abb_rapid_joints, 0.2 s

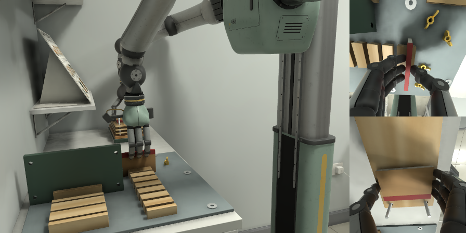R joints 71 71 -92 97 -70 -8 -66, 455 -449 955, 1 1 -100, -100 -1 -1, 104, tips 0 -65 145, 23 56 146, 0 56 146, -23 56 147. L joints 94 6 -126 89 -55 5 -96, 497 21 942, -1 0 -100, 1 -100 0, 8, tips 0 13 145, 23 -11 147, 0 -12 146, -23 -12 146. Torso joints 892. Base. Camera 640 908 1236, -28 -94 -21, -96 29 -3
T_ROB_R: MoveAbsJ [71.2,71.3,-91.6,97.4,-70.4,-8.2,-65.9], vmax, fine, tool0;
T_ROB_R: g_MoveTo 103.5;
T_ROB_R: Set_thumb [0.0,-65.1,144.7];
T_ROB_R: Set_index [23.0,56.1,146.4];
T_ROB_R: Set_middle [0.0,56.2,146.5];
T_ROB_R: Set_ring [-23.0,56.2,146.7];
T_ROB_L: MoveAbsJ [94.1,5.7,-125.8,89.0,-54.6,4.9,-95.6], vmax, fine, tool0;
T_ROB_L: g_MoveTo 7.7;
T_ROB_L: Set_thumb [0.0,13.3,145.0];
T_ROB_L: Set_index [23.0,-11.5,146.9];
T_ROB_L: Set_middle [0.0,-12.1,146.5];
T_ROB_L: Set_ring [-23.0,-12.2,146.4];
Set_torso [892.0];
Set_base [0.0,0.0,0.0];

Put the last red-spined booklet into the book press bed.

T_ROB_R: MoveAbsJ [72.4,72.1,-90.7,98.7,-72.3,-7.8,-64.9], vmax, fine, tool0;
T_ROB_R: g_MoveTo 105.9;
T_ROB_R: Set_thumb [0.0,-67.1,144.7];
T_ROB_R: Set_index [23.0,58.0,146.3];
T_ROB_R: Set_middle [0.0,58.1,146.5];
T_ROB_R: Set_ring [-23.0,58.2,146.7];
T_ROB_L: MoveAbsJ [94.1,5.7,-125.8,89.1,-54.6,4.9,-95.6], vmax, fine, tool0;
T_ROB_L: g_MoveTo 3.7;
T_ROB_L: Set_thumb [0.0,13.8,145.5];
T_ROB_L: Set_index [23.0,-10.7,146.8];
T_ROB_L: Set_middle [0.0,-8.3,146.4];
T_ROB_L: Set_ring [-23.0,-7.6,146.4];
Set_base [0.1,0.0,0.0];
